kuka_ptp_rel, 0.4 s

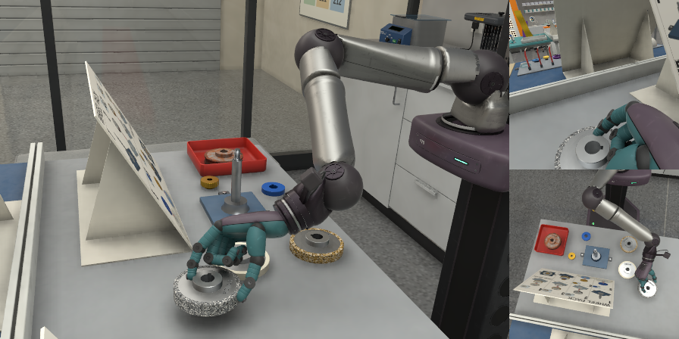R joints 19 84 65 89 28 -64 -22, 717 202 58, 57 43 -70, 70 -69 15, 45, tips 15 5 125, 15 86 125, 6 44 67, -9 40 60, -21 40 54. Torso joints 718. Base. Camera 935 792 504, -38 -84 -39, -92 40 5

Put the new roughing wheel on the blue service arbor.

PTP_REL {A1 16.80, A2 -8.51, A3 2.17, A4 13.86, A5 -0.33, A6 11.02, A7 -3.19}
GRIP(30.1)
SET_index({index_x -0.2, index_y -0.1, index_z 0.9})
SET_middle({middle_x 0.0, middle_y 0.0, middle_z -1.7})
SET_ring({ring_x 0.1, ring_y 0.9, ring_z -1.3})
SET_little({little_x -0.3, little_y 0.8, little_z -1.0})
